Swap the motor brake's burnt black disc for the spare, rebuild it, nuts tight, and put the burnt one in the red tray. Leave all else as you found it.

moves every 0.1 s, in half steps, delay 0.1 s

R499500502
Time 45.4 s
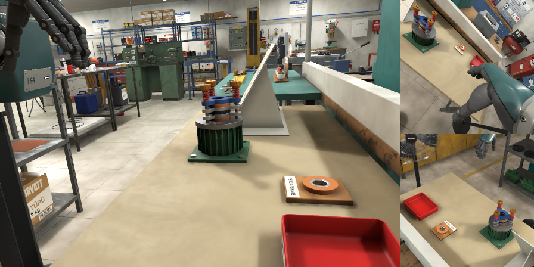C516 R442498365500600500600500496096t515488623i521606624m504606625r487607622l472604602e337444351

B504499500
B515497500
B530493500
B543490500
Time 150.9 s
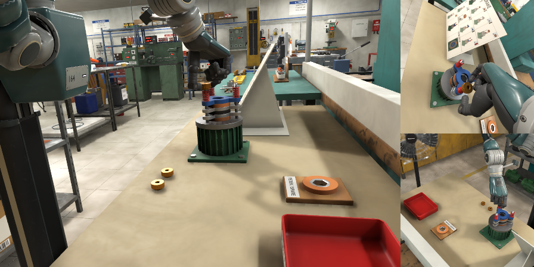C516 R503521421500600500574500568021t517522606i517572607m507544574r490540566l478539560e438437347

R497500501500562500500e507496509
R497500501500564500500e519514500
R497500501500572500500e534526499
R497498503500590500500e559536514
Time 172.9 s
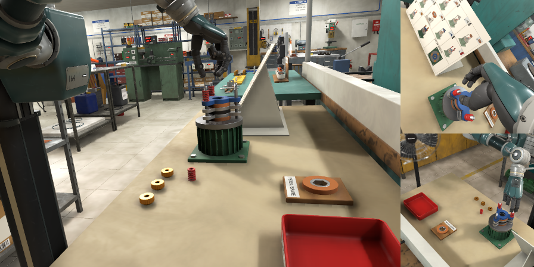C516 R506511440500600500592500538026t515526624i524567626m506567625r490540566l478539559e461461350

R499504504
R497524501
R497544501
R497548501
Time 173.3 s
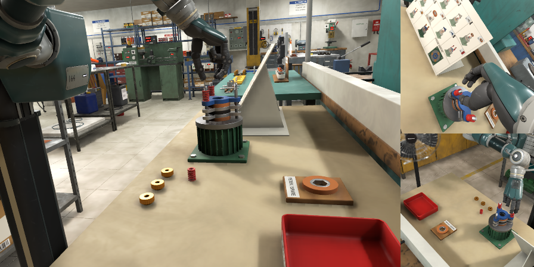C516 R506516440500600500592500538026t515526624i524567626m506567625r490540566l478539559e462464350

R499538502t500503500i500496500m500497500
R497522501t500509500i500494500m500492500
R497508501500502500500t500508500i500494500m500490500
Rt500505500i500494500m500495500
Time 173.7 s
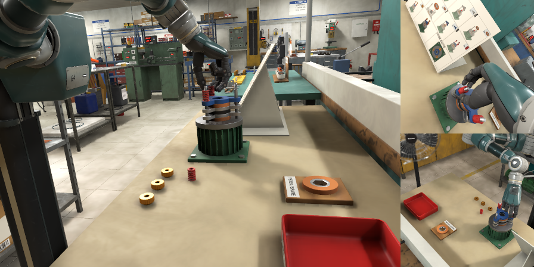C516 R506521440500600500593500538013t515533625i524562626m506560625r490540566l478539559e462467350

R499500504500498500500t500501500i499499500m500500499
Rt500505498i499497499m500499499r500500499
Rt501511496i499495498m500496498r500500497l501500497
Rt501514495i499494498m500494498
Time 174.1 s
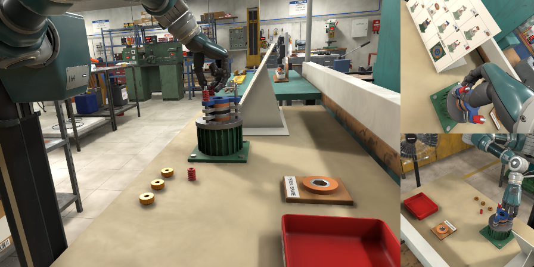C516 R506521440500600500592500539010t515534624i524560625m506559625r490540565l479539559e462467350

Rr500500497
Rt502513496i499494498r500500497l501500498
Rt502511497l501500498
R499494504t501509498i499496499m499497499r500500497l500500498
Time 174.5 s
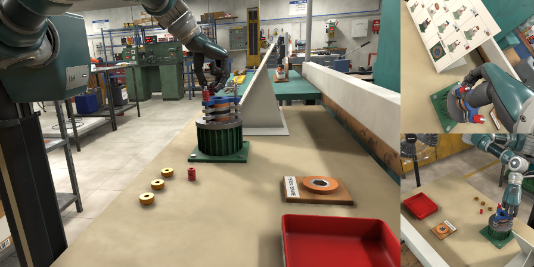C516 R506521440500600500592500539009t515534624i524559625m507558624r490540561l479539555e462467350

R499476504l500500498
R497458501r500501497l500500498e490476499
R497446501t502511496i499495498l500501498
R498444499t502512496i499494498m500496498r500501498
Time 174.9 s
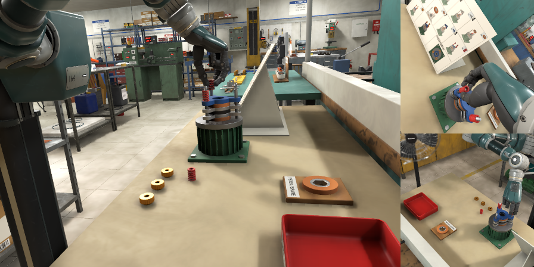C516 R506514440500600500592500539009t515535624i524560626m506558625r490541558l479540553e461463350

R493454483l500501499
R488466457t501510497i499492497r499501499l500501499
R477482428
R471496407
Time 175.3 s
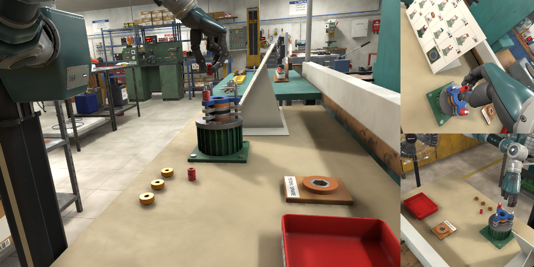C516 R504507432500600500592500539008t515535624i524560625m506557624r490542557l478541551e454463343

R468504398r500501499l500501499e405534428
R467504397e398538434
R466504399e394542441
R468508398t501512496r500501500
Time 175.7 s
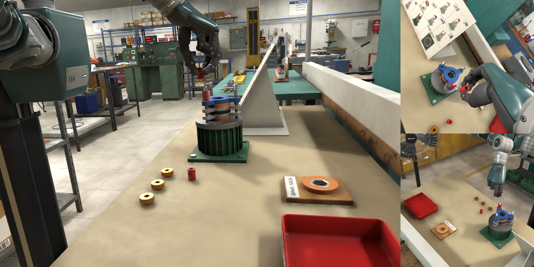C516 R498508410500600501592500539008t515535624i524560625m506557624r490542556l478542551e433470329

R470522400
R470538405m500496498
R474560419
R479576433
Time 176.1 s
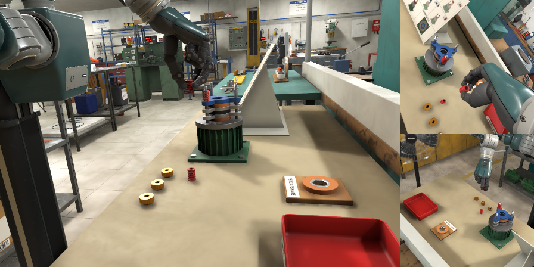C516 R493514392500600501592500539008t515536624i524560625m506557624r490543556l478542551e417479324

R483592452
R486602467
R491608482
R494608492
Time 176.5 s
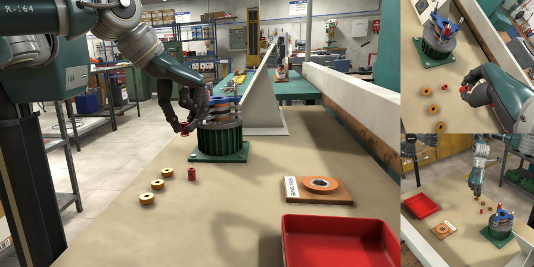C516 R491536382500600501592500539008t515536624i524560625m506557624r490543556l478542551e403487322

R494598498
R496582501
R497552501498500499500
R499522502
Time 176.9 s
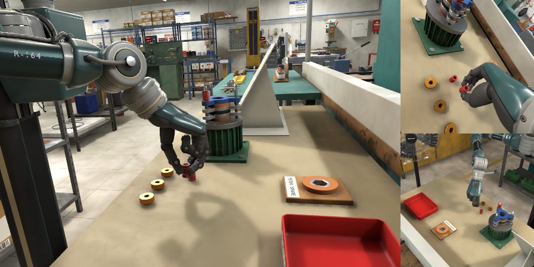C516 R490552381500600500592500539008t515536624i524560625m506557624r490543556l478542551e404488322

hold
hold
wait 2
R497510501
R496520501
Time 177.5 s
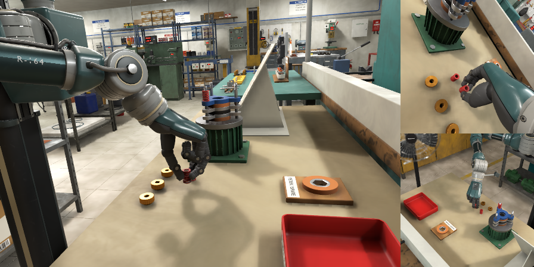C516 R491554381500600500592500539008t515536624i524560625m506557624r490543556l478542551e405488322

R497522501
R497518501t501509497i499494498m500497499
R499510504500502500500t500503499i499498499m500499499
R497504503500504500500t500499500i500501500m500501500
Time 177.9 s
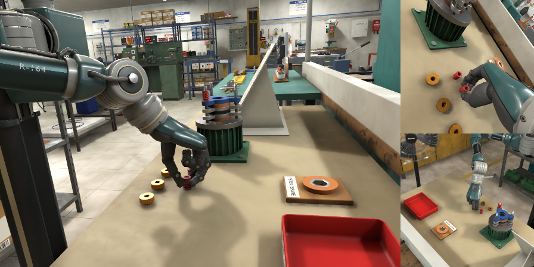C516 R490558381500600500592500539008t515535624i524560625m506557624r490543556l478542551e406488322

R497504503500502500500t500499500i500502500m500502500
R497502501t500499500i500502500m500503500
Rt500498500i500502500m500503500
Rt501494500i500506500m500506501r500499501l500499501
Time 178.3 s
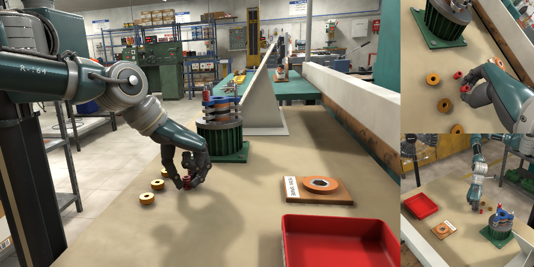C516 R490558381500600500593500537013t514533624i524562625m506560624r490543556l478542551e406488322

Ri500505500m500506501r500500503l501497503
Rt500495500r500498506l501498505
R499492502m501503500r500499503l500499503
R499462502m501502500r500497504l500501504
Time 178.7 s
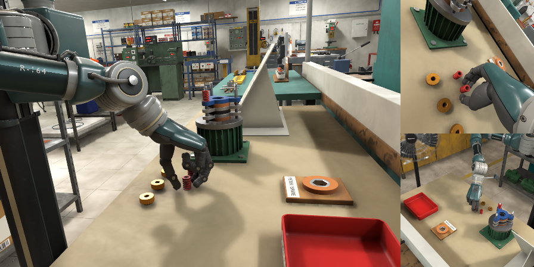C516 R490558381500600500593500537024t515527624i524568625m506566625r490542560l478540555e406488322

R499428504r500498504l500500503
R499400504
R501388503l500500502
R502382505r500501501
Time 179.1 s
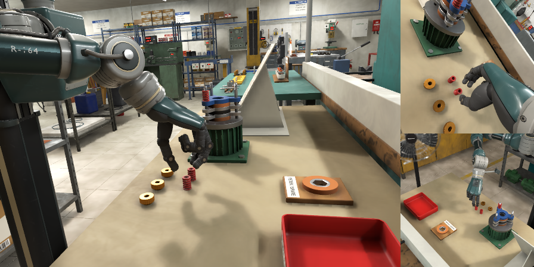C516 R490546381500600500593500537026t515527624i524568625m507567625r490539564l478540558e403487322

R504384512r500501501l501500501
R509392535
R517406561r500500501e564466506
R527430586500498500500l500499500e589450512
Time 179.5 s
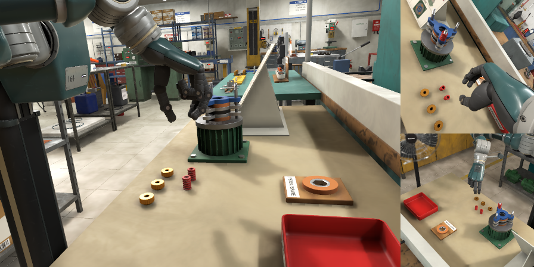C516 R491520385500600500593500537026t515526624i524568625m507568625r490540566l479540559e410483322

R532452601
R531476609
R532488613
R528496606
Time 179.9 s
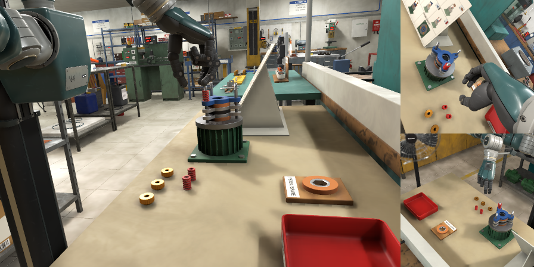C516 R498511406500600500592500538026t515526624i524568625m507568625r490540566l479539559e433472329

R524500589e580468543
R514500556
R504498525
hold
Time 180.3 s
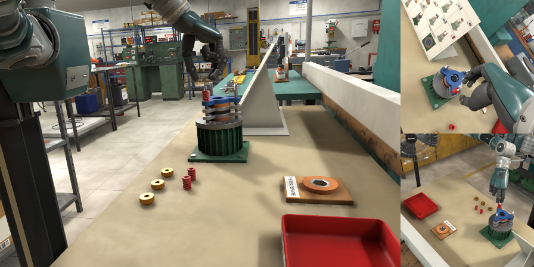C516 R502511421500600500592500538026t515526624i524568625m507568625r490540566l479539559e445467336

R497500501
hold
hold
R499524502
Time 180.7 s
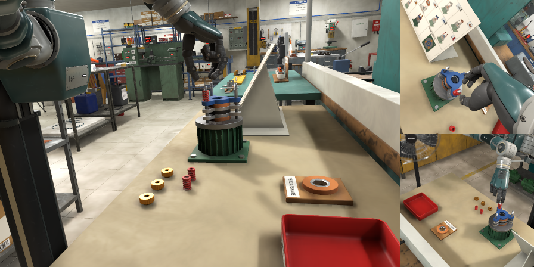C516 R502511421500600500592500538026t515526624i524568625m507568625r490540566l479539559e445467336

R499546502
R497550501
R499538502t500501500i499498500m500498500
R497522503t500507500i499492500m500493500
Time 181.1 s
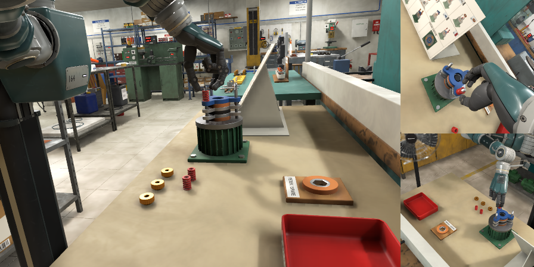C516 R502519421500600500592500538026t515526624i524568625m507567625r490540566l479539559e446471336

R497508503500502500500t500504500i500496500m500497500
Rt501505499i500498499r500500499
R499498502500498500500t500500501i500498500m500499500r500501500
Rt500502501i500497501m500496501
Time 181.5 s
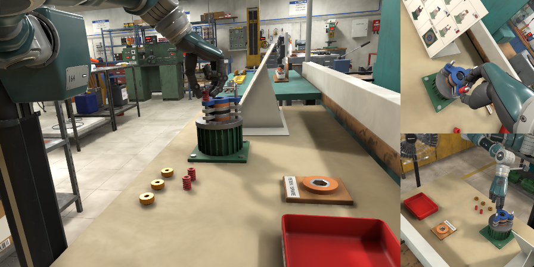C516 R502521421500600500593500538016t515532624i524563625m507564625r490540566l479539559e446472335

Rt500502501
Rt500505500i500496500m500495500
Rt500505499i500497499m500499499
Rt501509497i499496498m499498498r500500497l500501498
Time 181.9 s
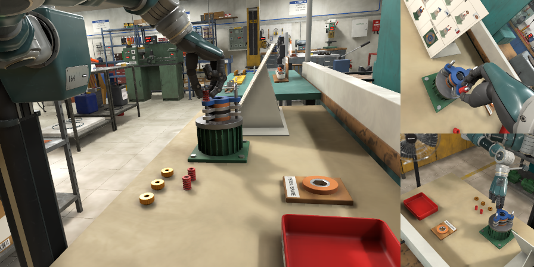C516 R503521421500600500592500539011t515533625i524560626m507559625r490541566l479539559e446472335

Rt501511496i499495498m499498498l501500497
R497496501t501511496i499494498m500496498r500500497l501501497
R499478504i499493498m500497499r500500497l501501498
R499458504t502511497r500500497l500500498
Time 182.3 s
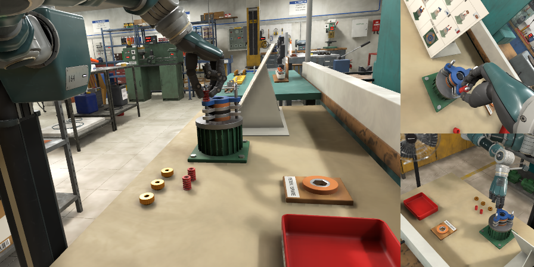C516 R502521421500600500592500539009t515535624i524560625m506558624r490541563l479540556e446471335

R499446504r500500497l500500498e493474502
R498444499t502512497i498493498m500496499r500500497l500500498
R492454480l500501498
R484466454t502512496i498491497r500501497l500501498
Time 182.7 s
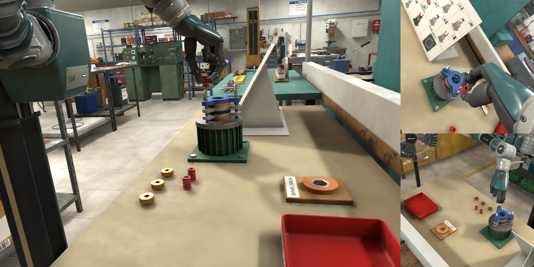C516 R502510420500600500592500539008t515535624i524560626m506558624r490541559l479540553e444467335

R475482426l500501498
R468494404
R465504394t502513496r499501499l500501499
R465508394
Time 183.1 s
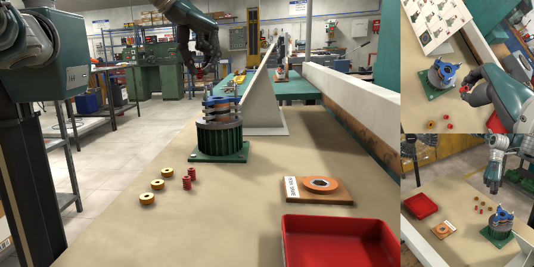C516 R498507404500600500592500539008t515535624i524560626m506558625r490541557l478541551e425475326

R467516397i498490497r499501499
R468530399r500501499
R471554413
R478576431
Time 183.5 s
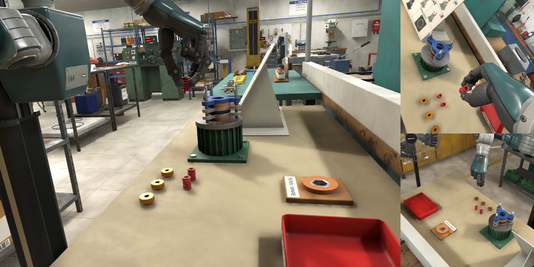C516 R491512382500600501592499539008t515535624i524559626m506558625r490543556l478542551e405484322

R483596452
R488606468
R490612481e471516505
R493610491e484512503
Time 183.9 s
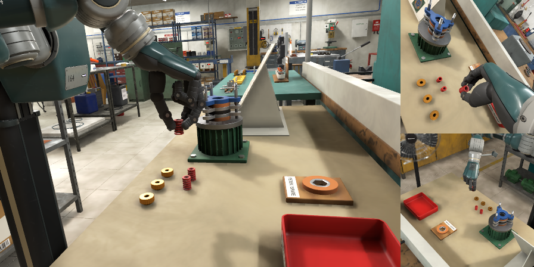C516 R489532372500600501592500539008t515535624i524559626m506558625r490543556l478542551e395488322

R494602498e497506501
R497586501498500499500e506498502
R497554503e506498500
R499520504e502500501
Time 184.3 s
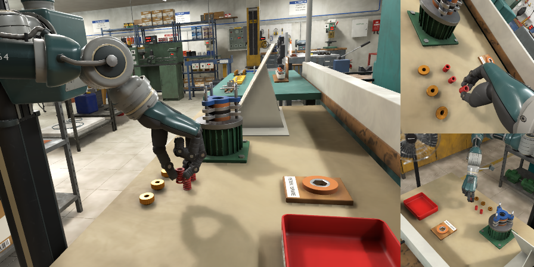C516 R488552371500600500592500539008t515535624i524559626m506558625r490543556l478542551e396489322

hold
R499500502
hold
hold
R497508501
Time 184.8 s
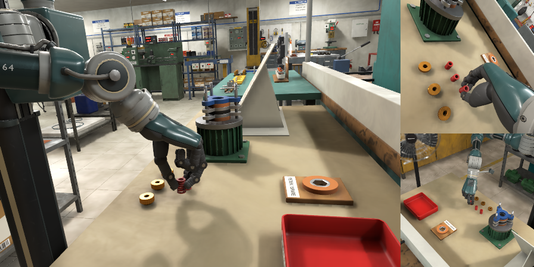C516 R488554371500600500592500539008t515535624i524559626m506558625r490543556l478542551e396489322

R495518502
R495522502
R497518501t502510497i498492497m500497499
R499510502500502500500t501503499i499497499m500499500
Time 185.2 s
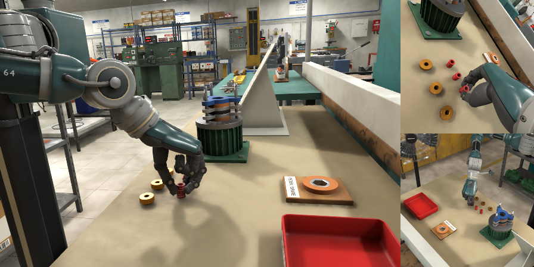C516 R488557371500600500592500539008t515535624i524559626m506558625r490543556l478542551e397489322

R499504502500504500500t500499500i500501500m500501500
Ri500502500m500502500
R499502502500500500500t500499500i500502500m500503500
Rt500498500i500502500m500503500
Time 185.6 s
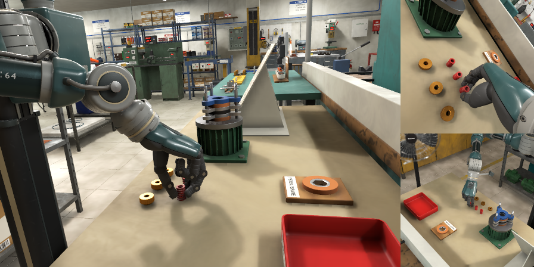C516 R488558371500600500593500537012t514533624i524561626m506559625r490543556l478542551e397489322

Rt500495500i500506500m500506500r500499501l500499501
Rt501494500i500506500m500506501r500499502
Rr500498506l500499504
Rr500499504l501497505
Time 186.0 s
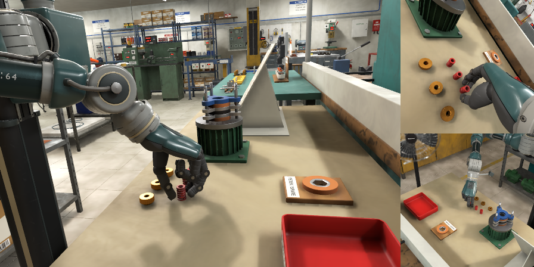C516 R488558371500600500593500537023t515528624i524567626m506566625r490542557l478541552e397489322

R497492503m500501500l501498506
R497464503r500500502
R499430502t500498500i500501500m500502500
R501402503t500493500i500507500m500508500r500500502l500500502
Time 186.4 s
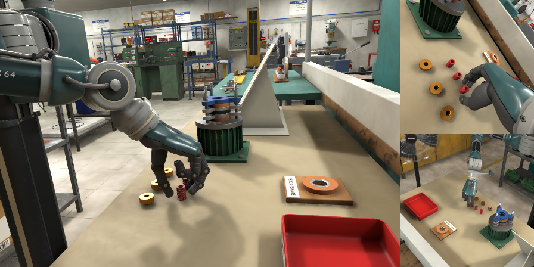C516 R488553371500600500593500537026t515526624i524568626m506567625r490541562l478539558e395489322

R501390504t500487500i500512500m500513500r500500502
R502384505t500484500i500516500m500516500r500500502
R503386510t500487500i500512500m500512500r500500502
R510394531r500500502
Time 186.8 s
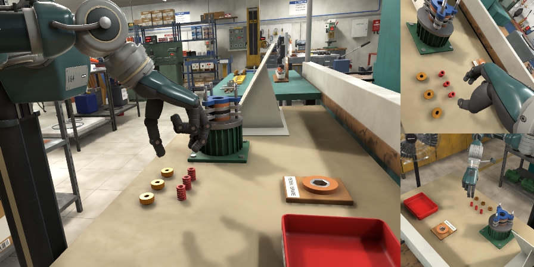C516 R488531372501600500593499537056t515512625i524583626m506583626r490541564l478539560e395488322

R520408556m500503500
R529430580
R536450596e595454508
R537470604500498500500
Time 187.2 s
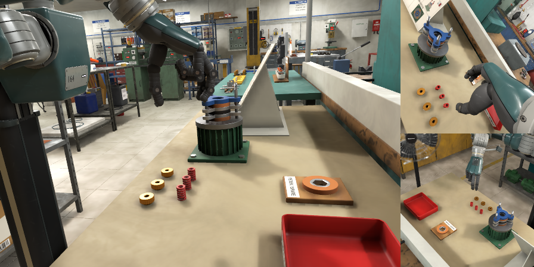C516 R493514384500600500593500538065t515507625i524586626m506587626r490541566l478539560e412482323

R538482607
R538494609
R538498609
R538500609
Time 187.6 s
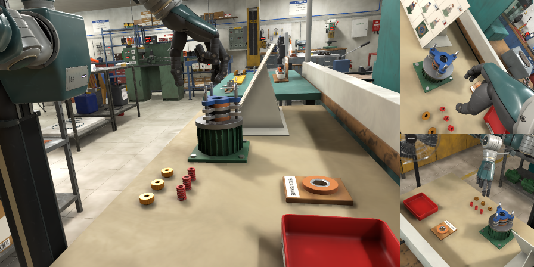C516 R501511405500600500592501538065t515507625i524586626m506587626r490541566l478539560e435471330

R536500608e598464558
R533502599e585466560
R528504582
R516506550
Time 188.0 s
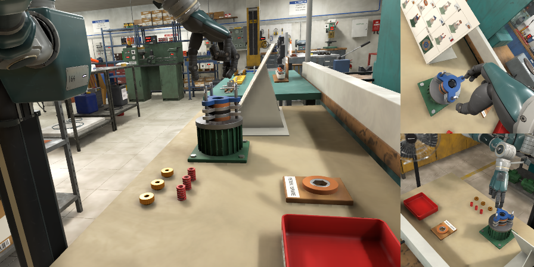C516 R508511427499600500592501538065t515507625i524586626m506587626r490541566l478539560e453465343

R504506518
hold
hold
hold
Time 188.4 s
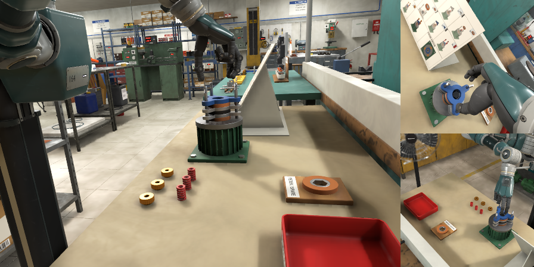C516 R510512430500600500592500538065t515507625i524586626m506587626r490541566l478539560e455465344

hold
hold
R499520504
R497540503
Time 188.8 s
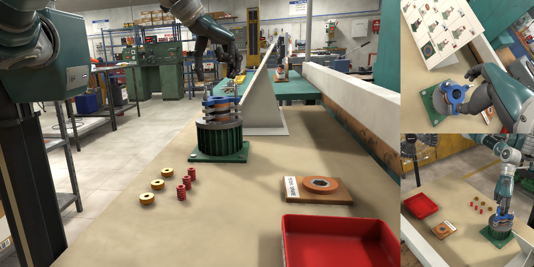C516 R510513430500600500592500538065t515507625i524586626m506587626r490541566l478539560e456465344

R497552503
R497550501
R499544502
R497534503
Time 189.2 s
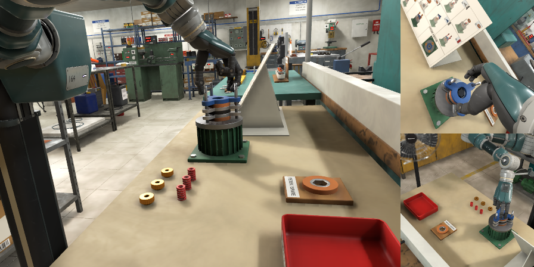C516 R510523430500600500592500538065t515507625i524586626m506587626r490541566l478539560e457470344

R497518503
hold
hold
Rt500503500m500497500
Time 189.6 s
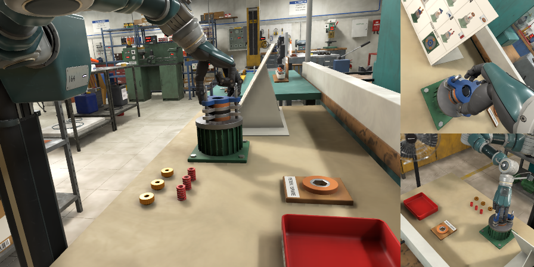C516 R510526431500600500592500538065t515507625i524586626m506587626r490541566l478539560e457472344

Rt500508500i500494500m500492500
Rt500511500i500490500m500489500
Rt500504500i500490500m500500499
Rt500506500i499501500m500497499
Rt501519497i499497499m500491497r500500498l501501498
